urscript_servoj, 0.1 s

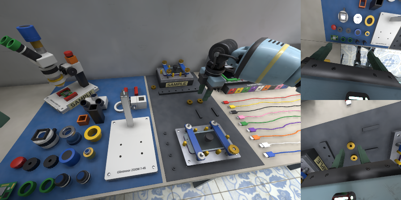R joints 127 39 -94 77 -86 88 -58, 616 -266 45, 0 1 -100, -99 -11 0, 40. L joints 160 67 -84 126 127 -112 67, 335 300 264, 1 1 -100, 0 -100 -1, 110. Torso joints 317. Base. Camera 223 -2 412, 71 -2 -71, -3 -100 0
servoj([2.2115, 0.6725, -1.6482, 1.3465, -1.5025, 1.5438, -1.0095]) # right
rq_move(163) # right
servoj([2.7893, 1.1636, -1.4640, 2.1957, 2.2109, -1.9583, 1.1749]) # left
rq_move(0) # left
set_torso([0.317])
set_base([0.000, 0.000, 0.0000])

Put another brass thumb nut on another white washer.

servoj([2.2053, 0.6779, -1.6498, 1.3576, -1.5121, 1.5303, -1.0037]) # right
set_base([0.000, 0.000, 0.0002])
